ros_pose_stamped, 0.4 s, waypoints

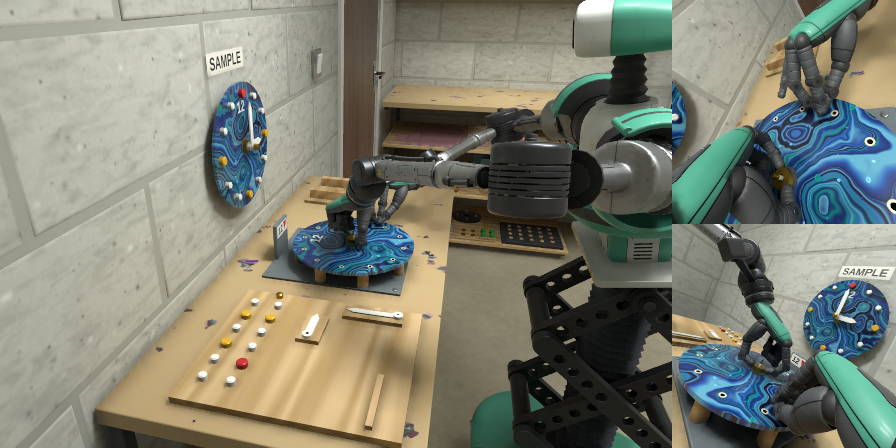R 512 14 58, 24 60 -76, 63 51 59, 0, tips 15 42 124, 22 49 125, 4 49 125, -12 50 122, -28 90 109. L 551 116 44, 1 2 -100, -64 77 1, 11, tips 18 -29 107, 18 -64 108, 6 -45 63, -10 -43 56, -22 -41 51. Base. Camera 349 1050 528, 23 -88 -42, -97 -25 0
right_pose: {position: {x: 0.5123, y: 0.0136, z: 0.0584}, orientation: {x: -0.359, y: -0.868, z: -0.343, w: 0.003}}
right_gripper: {position: 0.0000}
right_thumb: {thumb_x: 0.0148, thumb_y: 0.0421, thumb_z: 0.1235}
right_index: {index_x: 0.0220, index_y: 0.0492, index_z: 0.1253}
right_middle: {middle_x: 0.0039, middle_y: 0.0486, middle_z: 0.1253}
right_ring: {ring_x: -0.0122, ring_y: 0.0501, ring_z: 0.1218}
right_little: {little_x: -0.0281, little_y: 0.0903, little_z: 0.1089}
left_pose: {position: {x: 0.5509, y: 0.1162, z: 0.0439}, orientation: {x: -0.337, y: 0.941, z: 0.009, w: 0.006}}
left_gripper: {position: 0.0109}
left_thumb: {thumb_x: 0.0182, thumb_y: -0.0287, thumb_z: 0.1069}
left_index: {index_x: 0.0184, index_y: -0.0640, index_z: 0.1079}
left_middle: {middle_x: 0.0065, middle_y: -0.0451, middle_z: 0.0627}
left_ring: {ring_x: -0.0100, ring_y: -0.0431, ring_z: 0.0556}
left_little: {little_x: -0.0218, little_y: -0.0413, little_z: 0.0510}
base: {forward: 0.0000, left: 0.0000, turn_left: 0.000}

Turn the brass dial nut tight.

right_pose: {position: {x: 0.5129, y: 0.0135, z: 0.0529}, orientation: {x: -0.362, y: -0.868, z: -0.340, w: 0.007}}
right_thumb: {thumb_x: 0.0154, thumb_y: 0.0474, thumb_z: 0.1214}
right_index: {index_x: 0.0209, index_y: 0.0434, index_z: 0.1230}
right_middle: {middle_x: 0.0041, middle_y: 0.0468, middle_z: 0.1246}
right_ring: {ring_x: -0.0128, ring_y: 0.0491, ring_z: 0.1213}
right_little: {little_x: -0.0277, little_y: 0.0902, little_z: 0.1090}
left_pose: {position: {x: 0.5529, y: 0.1178, z: 0.0423}, orientation: {x: 0.008, y: 1.000, z: 0.006, w: -0.004}}
left_gripper: {position: 0.0000}
left_thumb: {thumb_x: 0.0184, thumb_y: -0.0381, thumb_z: 0.1028}
left_index: {index_x: 0.0198, index_y: -0.0541, index_z: 0.1033}
left_middle: {middle_x: 0.0065, middle_y: -0.0452, middle_z: 0.0626}
left_ring: {ring_x: -0.0101, ring_y: -0.0433, ring_z: 0.0555}
left_little: {little_x: -0.0214, little_y: -0.0414, little_z: 0.0510}
base: {forward: 0.0001, left: 0.0000, turn_left: 0.000}
